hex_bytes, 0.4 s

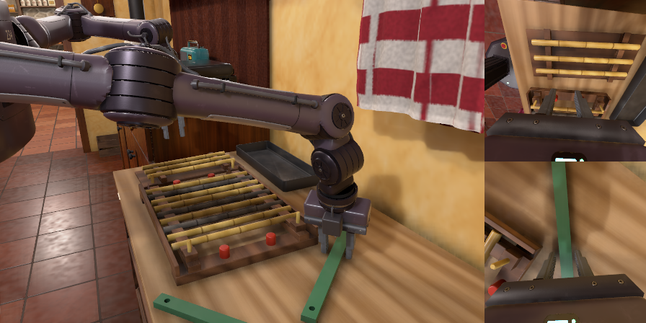R 173 413 610, 11 97 22, 90 0 -45, 37. L -207 288 1026, 8 98 -17, 92 0 40, 36. Base. Camera 430, -1 35 94, 100 3 0

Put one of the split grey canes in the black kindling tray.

8117FA78D8097FB7E5A9D7B680580E7E98108B3C5C800800800
